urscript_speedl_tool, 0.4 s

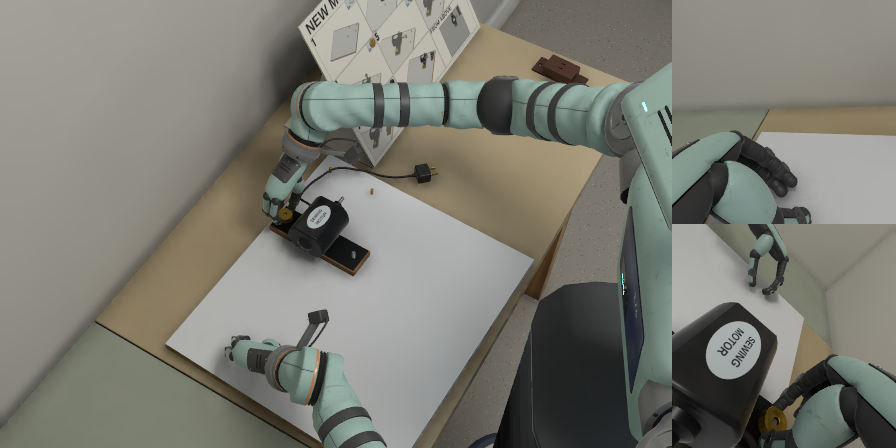R -84 1289 937, 0 100 -1, -71 0 -70, 9, tips 10 24 105, 15 55 105, 6 37 64. L -122 1304 702, 0 78 63, 100 2 -3, 20, tips 12 -23 104, 17 -55 105, 3 -56 105. Base. Camera 1336, 0 82 58, 100 0 0

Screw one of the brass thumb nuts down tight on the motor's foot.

speedl(in_tool([0.000, 0.000, 0.000, 0.00, 0.00, 0.00]), a=5) # right
rq_move(206) # right
set_thumb([-0.010, -0.059, 0.017]) # right
set_index([-0.012, 0.057, 0.016]) # right
set_middle([0.000, 0.000, 0.000]) # right
speedl(in_tool([0.000, 0.000, 0.000, 0.00, 0.00, 0.00]), a=5) # left
rq_move(161) # left
set_thumb([0.000, 0.000, 0.000]) # left
set_index([0.000, 0.000, 0.000]) # left
set_middle([0.000, 0.000, 0.000]) # left
set_base([0.000, 0.000, 0.000])
